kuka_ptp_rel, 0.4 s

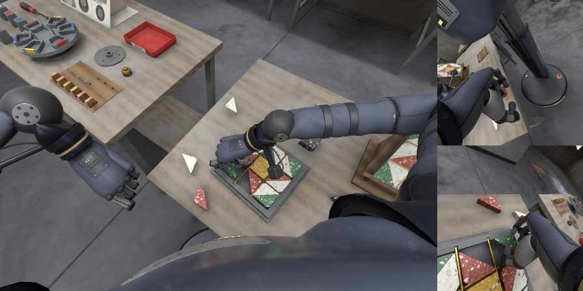R joints 57 58 -93 127 61 -40 -6, 337 -104 39, -1 0 -100, 21 98 0, 18, tips 17 24 107, 17 68 108, 6 45 63, -10 43 56, -22 42 51. L joints 73 59 -83 129 114 -79 -76, 284 163 167, 0 0 -100, 79 61 0, 22, tips 16 -21 106, 17 -73 107, 6 -44 74, -10 -40 66, -21 -39 59. Torso joints 779. Base. Camera 113 -16 612, 47 -12 -88, -24 -97 0

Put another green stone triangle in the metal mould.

R: PTP_REL {A1 -1.53, A2 -1.23, A3 -0.44, A4 -1.91, A5 -1.54, A6 1.13, A7 -0.11}
R: GRIP(2.6)
R: SET_thumb({thumb_x -1.1, thumb_y -5.8, thumb_z 2.6})
R: SET_index({index_x -1.0, index_y 5.9, index_z 3.1})
L: GRIP(21.9)
